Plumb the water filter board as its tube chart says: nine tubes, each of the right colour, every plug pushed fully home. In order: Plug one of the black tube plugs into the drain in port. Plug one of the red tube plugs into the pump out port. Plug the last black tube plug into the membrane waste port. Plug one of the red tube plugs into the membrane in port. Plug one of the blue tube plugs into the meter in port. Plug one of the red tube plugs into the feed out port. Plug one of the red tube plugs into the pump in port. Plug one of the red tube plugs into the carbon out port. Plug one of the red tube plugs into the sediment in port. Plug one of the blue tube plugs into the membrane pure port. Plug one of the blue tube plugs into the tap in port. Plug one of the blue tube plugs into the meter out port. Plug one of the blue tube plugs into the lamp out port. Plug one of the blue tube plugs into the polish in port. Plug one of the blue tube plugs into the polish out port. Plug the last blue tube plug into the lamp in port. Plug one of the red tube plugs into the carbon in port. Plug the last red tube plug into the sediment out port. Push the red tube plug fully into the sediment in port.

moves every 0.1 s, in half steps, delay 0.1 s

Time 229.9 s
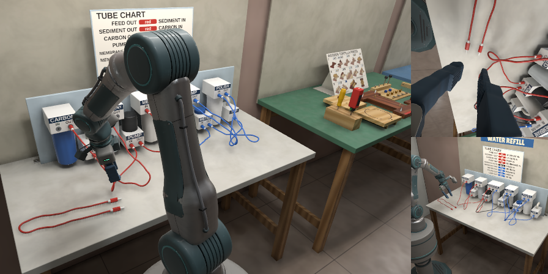C529 R429654467505594534462470588033e481537392

hold
R501500498
R501520498
R501546498
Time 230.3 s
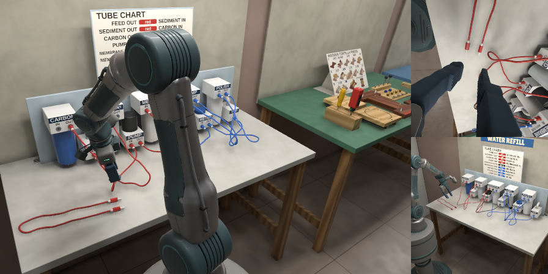C529 R429654467505594534462470588033e481537392

R499578498
R498600499
R497614497
R498610494
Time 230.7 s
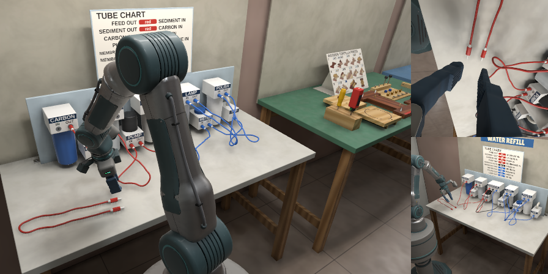C529 R429666467505594534462470588033e474541399

R500588494
R501562496
R501530498
hold
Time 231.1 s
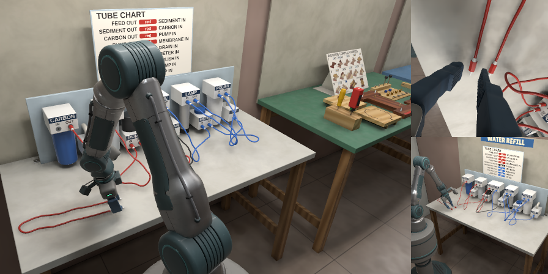C529 R428688467505594534462470588033e463548409

hold
hold
hold
hold
R497502497500502500485
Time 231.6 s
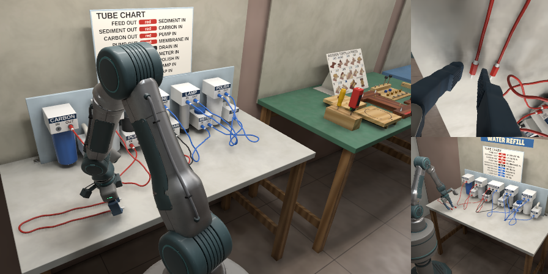C529 R428689466505594534462470588033e463548409

R492508494
R495516495
R499520496
R502520499
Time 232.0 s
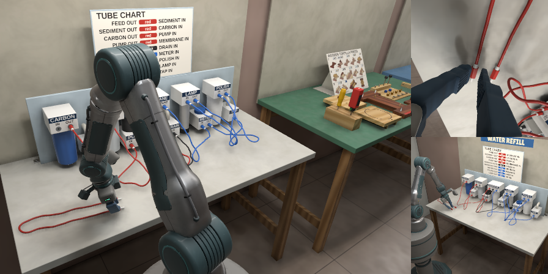C529 R427691466506594534463470588018e461550410

R502518499
R504516499
R504512499
hold
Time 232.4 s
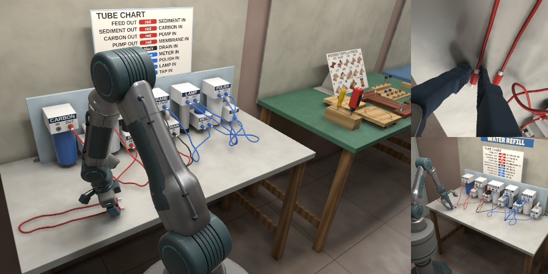C529 R427695466506594534463470588017e458552412

R502506499
hold
hold
R502506499500500500492
hold
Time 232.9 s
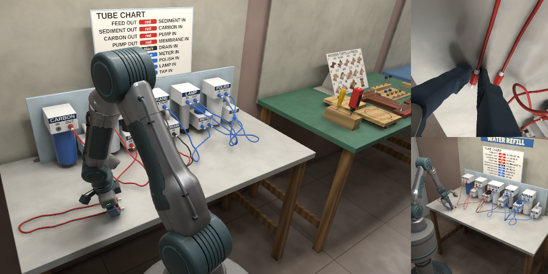C529 R427695466505594534463470588017e458552413

hold
hold
hold
R502506499500500500496
hold
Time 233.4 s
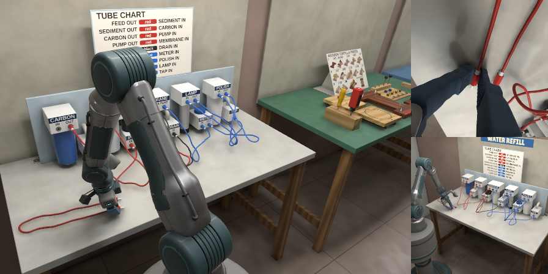C529 R427695466505594534463470588012e458552413

hold
R500480500499498498500
R496452501499492498500
R480422503497474497500
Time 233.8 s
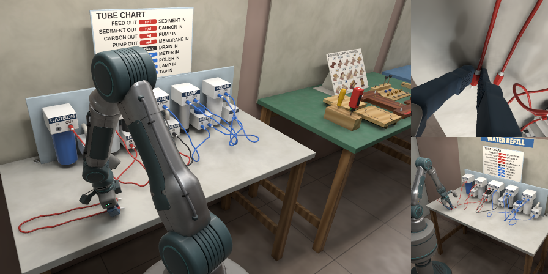C529 R427695466505594534463470588012e459551412

R465408507493454496500
R448402514491440496500
R438402517490434494500
R430402519490428492500
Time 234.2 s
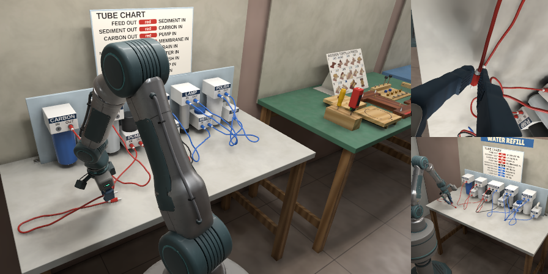C529 R420678467499595531439475575012e467545405

R427402520492426492500
R423402523492424492500
R424404526494424491490
R421414538495424489500
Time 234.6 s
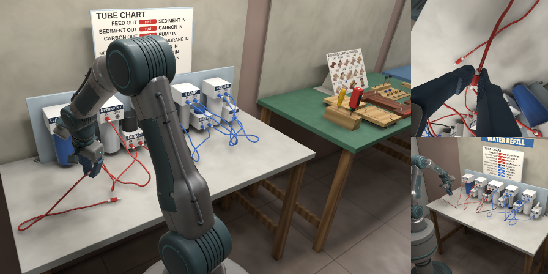C529 R406658471491597523409483537012e469543403

R421426552497426490500
R422450571499426490500
R426472588501426489500
R431494599503426489500
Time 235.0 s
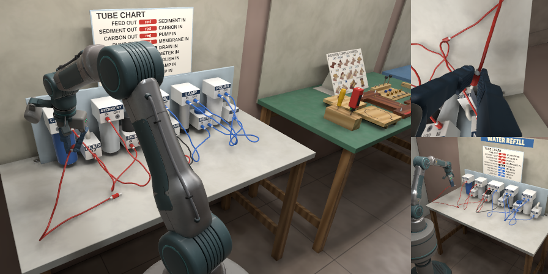C529 R389643481490598515401492487012e462549410

R434510602506430490500
R445520589505450495500
R460526567503474497500
R477520539
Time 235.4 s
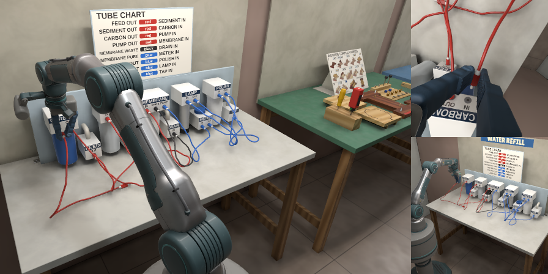C529 R375644500491599512417499444012e448566426

hold
R503498503502500501500
hold
hold
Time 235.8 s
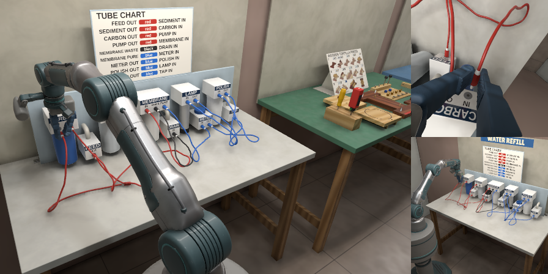C529 R372647505490599513419500441012e445572430

R502500499
hold
hold
R498498507502500501500
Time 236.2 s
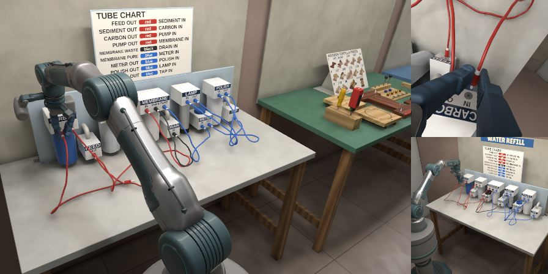C529 R372647505490599513420500441012e445572430

R492498517505498503500
R489500522
R490498517
R493498512501500502500
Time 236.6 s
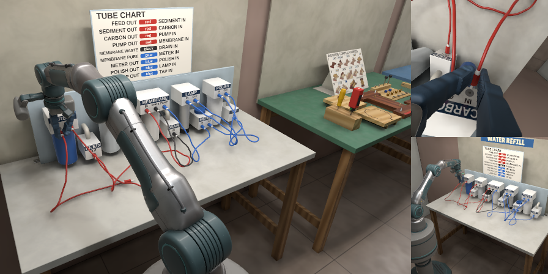C529 R370647508489598515420500440012e444575431

R495496512
R495494512
R495496512
R495498512
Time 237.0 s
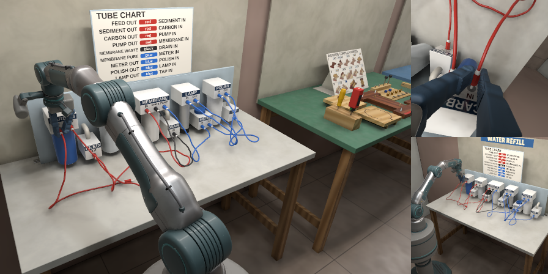C529 R368647511489598515420500440012e442578434

R492498515
R491498519
R487498522
R489498520
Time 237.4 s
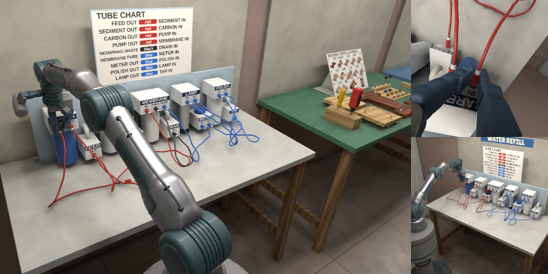C529 R367647513489598514420500440012e440584436

hold
hold
hold
hold
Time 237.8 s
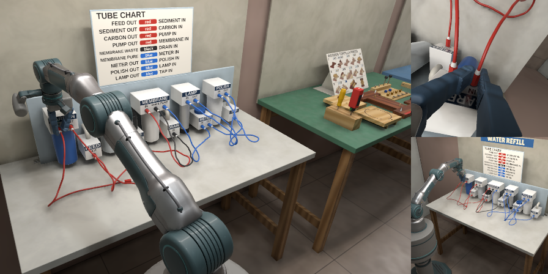C529 R366647513490599513420500440012e439587438

R496498507
R499498502503500503510
R500498500
hold
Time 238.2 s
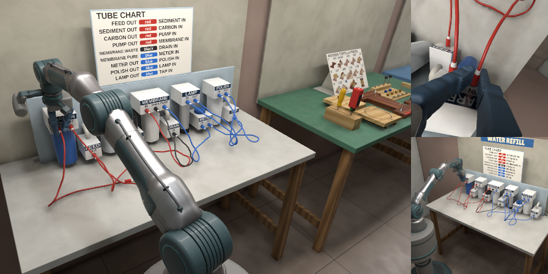C529 R366647513489598514420500440012e439586437

R502496499
R504492499
R506474492
R514454482501504502500
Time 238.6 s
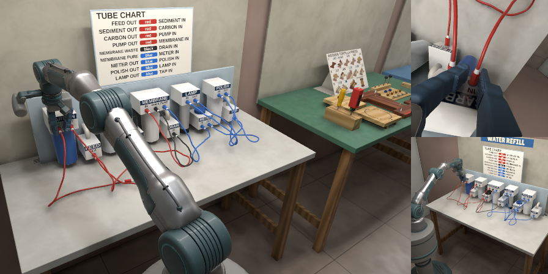C529 R365648514489598514420499441022e440584437

R533446468501518502500
R553458459497536505510
R577474455496552507500
R597492453496562509500
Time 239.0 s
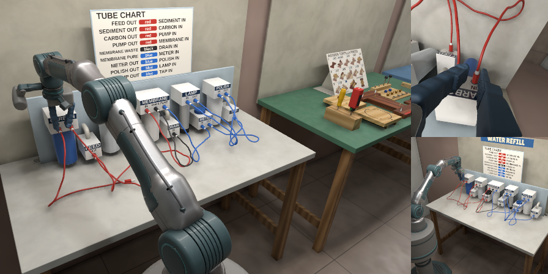C529 R371639509489598515413498451022e445573431

R607506459497568511500
R609516465497568511500
R608528477499568511500
R607538488500568508500
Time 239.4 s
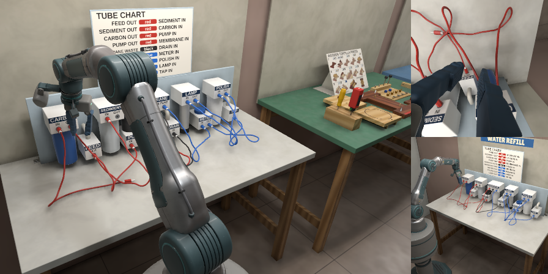C529 R388640502488598518401490488032e460555420

R604546501503568510500
R600552509503568510500
R597558513505568509500
R589566516506568507500
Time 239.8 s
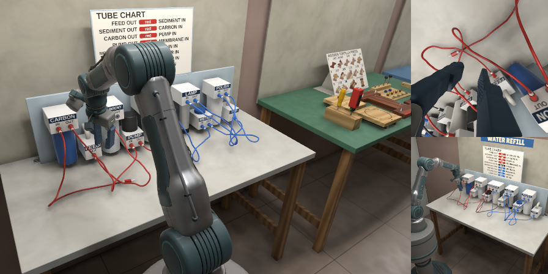C529 R409648501490597524408482535032e470548416

R575578517508568506500
R559590517508568506500
R540600516509564504500
R524600514509556504500
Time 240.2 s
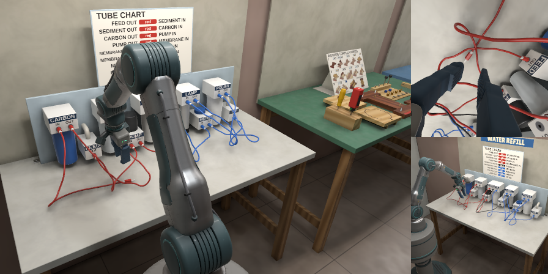C529 R427666505498595531441474576032e471550419

R510584508506534500500
R505560503504514499500
R502530499
hold
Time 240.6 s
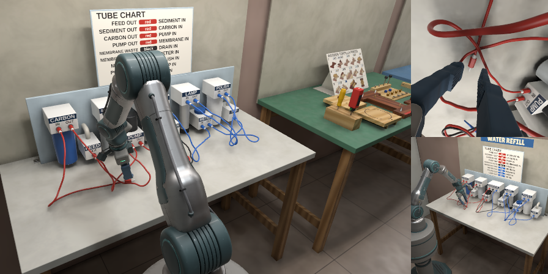C529 R430683507506594534463470588032e465557427

R502498499
hold
hold
hold
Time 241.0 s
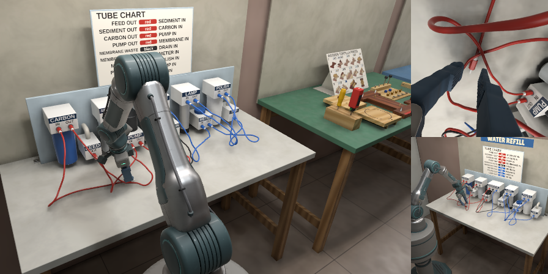C529 R430685507506594535463470588032e465558428

hold
hold
hold
R509490502500506500489
R517486508500512500500
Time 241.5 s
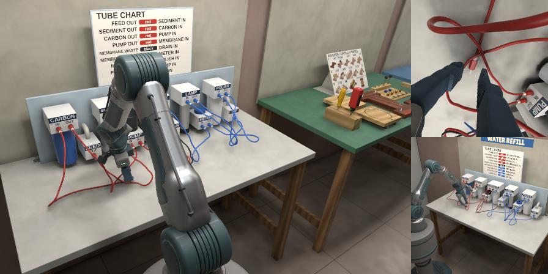C529 R430685507506594535463470588032e465558428

R522492513501516502500
R522508513500518500500
R517520508500514500500
R509524502500508500500
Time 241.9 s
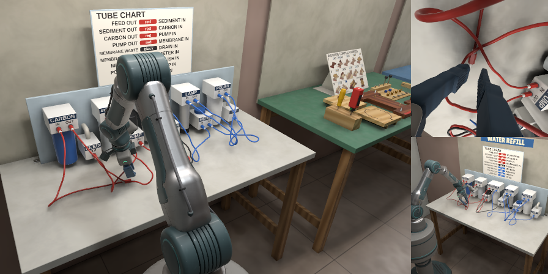C529 R433684509508594534471470591021e466558429

R506524498
R504522499
R501516498
hold
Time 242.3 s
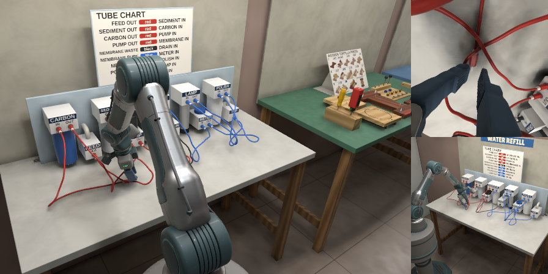C529 R435689510510594533475470592021e464561432

hold
R502496499
hold
R507498502
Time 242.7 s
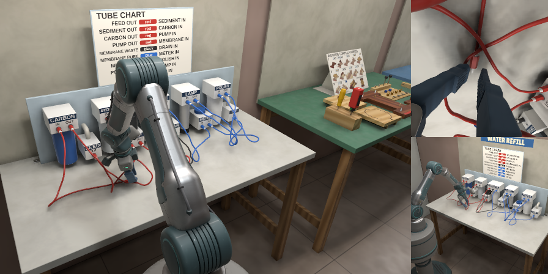C529 R435690510510594533475470592021e464561432

R515502508500498500500
R520506511500496500500
R518512512500496500500
R510512506500496500500
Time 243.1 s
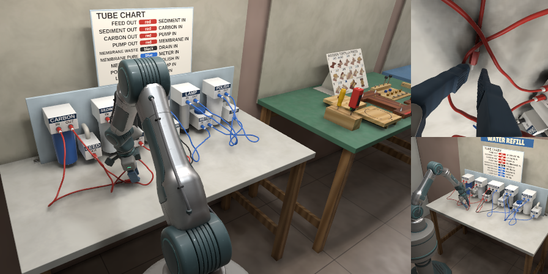C529 R437692512509594533474470592021e465562434

R504512501
R503508495
R502504491
R496500486
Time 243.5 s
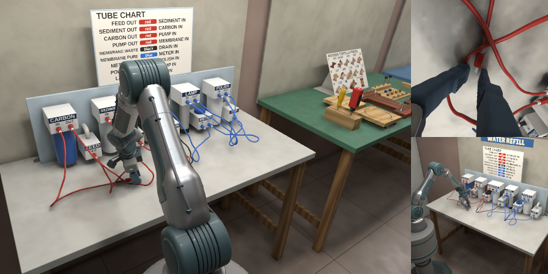C529 R438694512509594533473470591021e465563435

R490500486500496500500
R484500486
R476500488
R472500487
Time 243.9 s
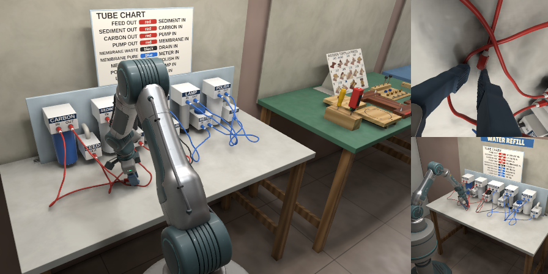C529 R436694510508594533471470591020e464563434

R470500489
R472500489500500500497
R477500490
R485502492
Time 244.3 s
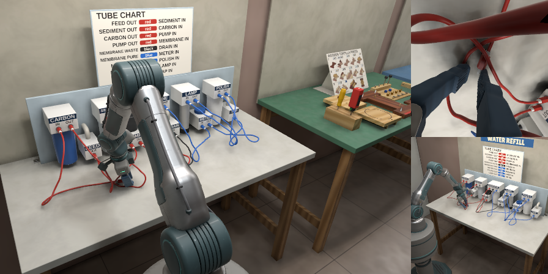C529 R430694508509594533471471591020e461563433

R492504494502500501500
R498506494
R499508496
hold
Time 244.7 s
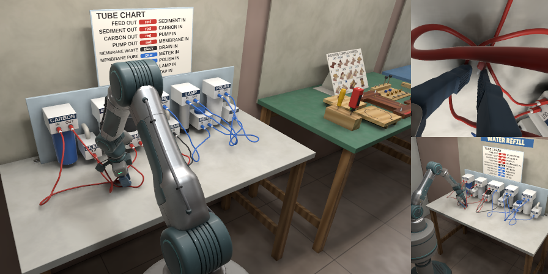C529 R429695507508594534471470591016e460563433

R499508498
hold
hold
R499508498
